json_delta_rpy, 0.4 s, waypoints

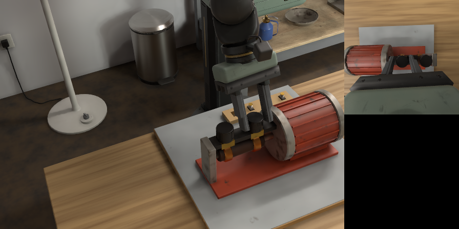R 723 -343 137, 40 2 -91, 6 -100 1, 41. Camera 1266 -675 706, -72 22 -65, 36 93 -8

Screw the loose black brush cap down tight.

{"arm": {"position": {"x": -1.0, "y": -1.9, "z": -0.5}, "rotation": {"roll": 0.1, "pitch": -0.2, "yaw": 24.8}, "grip": 0.23}}
